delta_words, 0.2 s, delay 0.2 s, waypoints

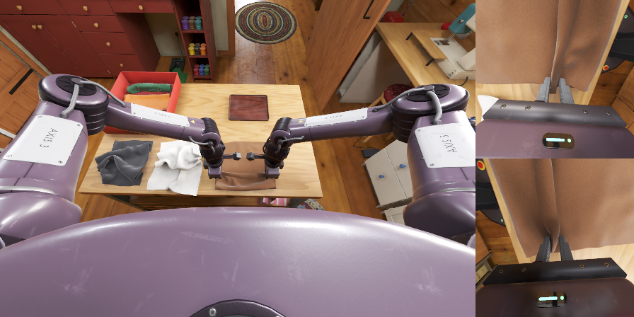R 132 699 292, 0 100 0, -1 0 100, 18. L -87 700 292, 0 100 0, 1 0 -100, 18. Base. Head 0 63. Camera 719, 0 89 46, 100 0 0

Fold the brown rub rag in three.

R left 1 down 1 away 19 tipaway 0 L away 19 tipaway 0 B500500500 E504499
